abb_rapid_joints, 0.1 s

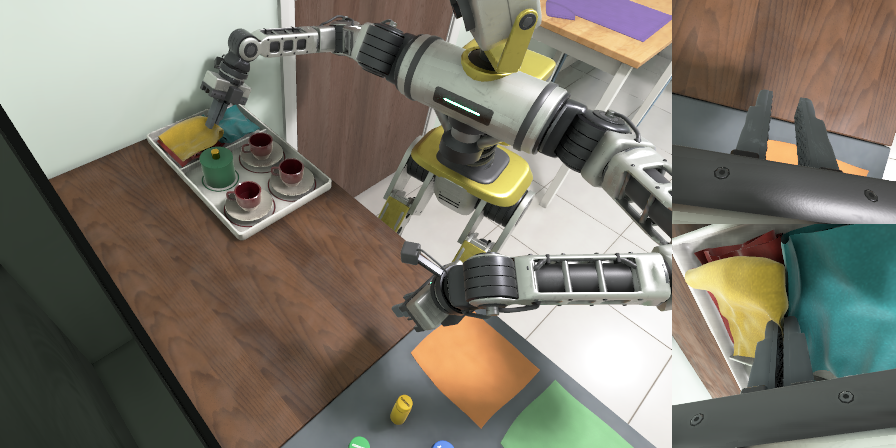R joints 122 136 -113 117 75 -65 82, 270 -558 42, 57 -9 -82, -81 12 -57, 3. L joints 106 49 -109 106 119 -60 -49, 423 115 100, -5 -47 -88, -99 11 0, 21. Torso joints 307. Base. Camera 813 236 750, -53 -38 -76, -63 78 5
T_ROB_R: MoveAbsJ [121.7,135.7,-112.8,116.9,74.9,-65.5,82.1], vmax, fine, tool0;
T_ROB_R: g_MoveTo 2.8;
T_ROB_L: MoveAbsJ [105.6,48.7,-109.3,106.0,118.8,-60.2,-48.8], vmax, fine, tool0;
T_ROB_L: g_MoveTo 20.9;
Set_torso [306.8];
Set_base [0.0,0.0,0.0];

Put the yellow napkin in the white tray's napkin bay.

T_ROB_R: MoveAbsJ [121.8,134.9,-112.6,116.7,75.0,-65.7,82.6], vmax, fine, tool0;
T_ROB_R: g_MoveTo 10.8;
Set_base [-0.2,0.0,0.0];
